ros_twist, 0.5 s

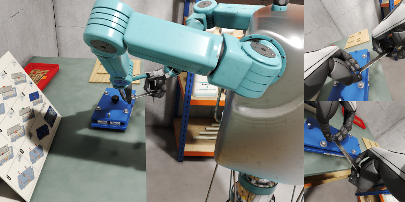R 431 -48 86, 0 0 -100, 97 -25 0, 0, tips 17 42 106, 22 51 108, 7 45 63. L 495 44 106, -6 -31 -95, -81 57 -13, 15, tips 15 -32 124, 23 -61 125, 6 -62 126. Base. Camera -35 855 635, 41 -77 -49, -87 -49 5

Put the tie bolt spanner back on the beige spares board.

right_twist: {linear: {x: 0.079, y: -0.075, z: 0.002}, angular: {x: -0.01, y: 0.00, z: 0.69}}
right_gripper: {position: 0.000}
right_thumb: {thumb_x: 0.000, thumb_y: 0.000, thumb_z: 0.000}
right_index: {index_x: 0.000, index_y: 0.000, index_z: 0.000}
right_middle: {middle_x: 0.000, middle_y: 0.000, middle_z: 0.000}
left_twist: {linear: {x: 0.008, y: -0.042, z: 0.002}, angular: {x: 0.02, y: 0.03, z: 0.67}}
left_gripper: {position: 0.013}
left_thumb: {thumb_x: 0.001, thumb_y: 0.000, thumb_z: -0.002}
left_index: {index_x: 0.001, index_y: -0.002, index_z: -0.001}
left_middle: {middle_x: 0.000, middle_y: -0.002, middle_z: -0.001}
cmd_vel: {linear: {x: 0.000, y: 0.000}, angular: {z: 0.000}}
